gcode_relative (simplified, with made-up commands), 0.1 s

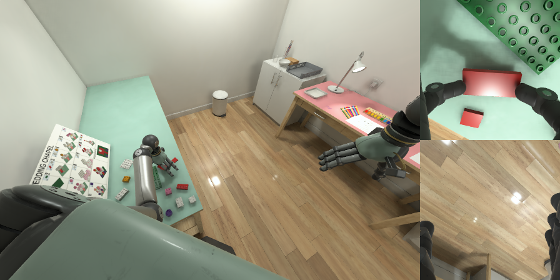R 491 -317 399, 0 0 -100, 0 100 0, 126, tips 0 -75 145, 23 74 147, 0 74 147, -23 74 147. L 448 456 33, 0 -1 -100, 11 99 -1, 52, tips 0 36 134, 23 -86 142, 0 -33 135, -23 -91 139. Base. Head 20 49. Camera 128 26 799, 62 22 -76, 34 -94 0

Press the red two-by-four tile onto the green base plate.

T2 G91 G1 X-0.1 Y-0.5 Z3.1 A0.0 B0.0 C0.0 S36.5
